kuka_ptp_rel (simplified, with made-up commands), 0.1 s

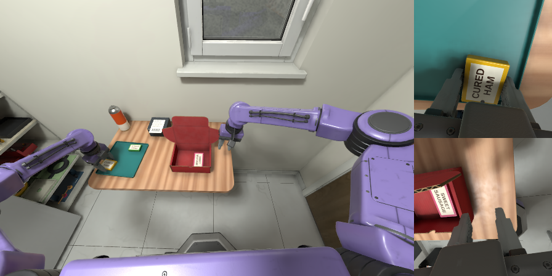R joints 106 35 64 96 -51 -75 79, 520 -102 137, 1 17 -98, -7 -98 -17, 36. L joints 87 67 69 73 -62 -78 -78, 516 505 19, 0 0 -100, -97 25 0, 57. Torso joints 723. Base. Camera 127 -3 675, 64 -3 -77, -4 -100 0

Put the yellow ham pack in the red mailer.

L: PTP_REL {A1 -0.54, A2 0.15, A3 0.78, A4 0.15, A5 -0.27, A6 -0.26, A7 0.19}
L: GRIP(54.2)
